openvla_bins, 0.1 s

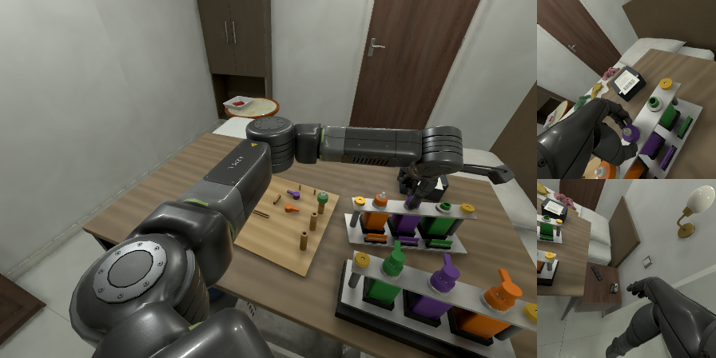R 489 241 0, 3 78 62, 81 -38 44, 96, tips 15 -12 123, 21 106 124, 4 106 125, -13 107 122, -28 104 102. L 376 53 579, 3 79 62, -54 53 -65, 32, tips 14 -24 124, 24 -71 125, 6 -70 125, -10 -41 59, -22 -40 54. Base. Head 54 37. Camera 1395, -3 -78 -62

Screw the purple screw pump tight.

128 128 128 128 128 128 255 128 128 128 128 128 128 128 128 128 128 128 128 128 128 128 128 127 128 128 94 103 68 129 124 128 128 131 128 128 130 128 128 128 128 128 128 128 128 128 128 128 128
